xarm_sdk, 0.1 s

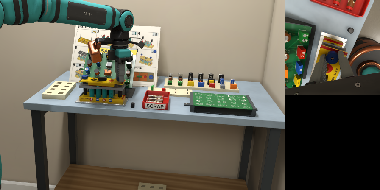R 563 -317 955, 0 -1 -100, -87 -49 0, 25. Camera -696 -525 1312, 94 9 -32, 10 -99 3
arm.set_servo_cartesian([562.7, -317.5, 954.8, 179.8, -0.4, -60.6])
arm.set_gripper_position(194)

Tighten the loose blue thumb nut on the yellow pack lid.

arm.set_servo_cartesian([563.3, -317.5, 954.4, 180.3, -0.3, -87.6])
arm.set_gripper_position(153)
